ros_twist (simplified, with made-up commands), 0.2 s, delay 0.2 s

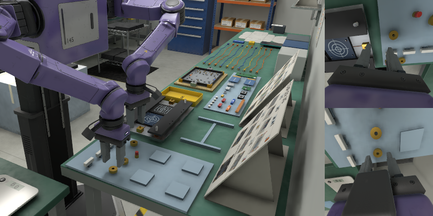R 409 -225 58, 0 0 -100, 100 1 0, 41. L 365 -16 80, 0 1 -100, -30 -95 -1, 41. Base. Camera 846 -834 597, -38 82 -44, 90 44 4

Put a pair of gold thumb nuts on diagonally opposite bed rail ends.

right_twist: {linear: {x: 0.000, y: 0.000, z: 0.000}, angular: {x: 0.00, y: 0.00, z: 0.00}}
right_gripper: {position: 0.041}
left_twist: {linear: {x: 0.010, y: -0.028, z: -0.038}, angular: {x: -0.03, y: 0.01, z: 0.15}}
left_gripper: {position: 0.041}
cmd_vel: {linear: {x: 0.000, y: 0.000}, angular: {z: 0.00}}
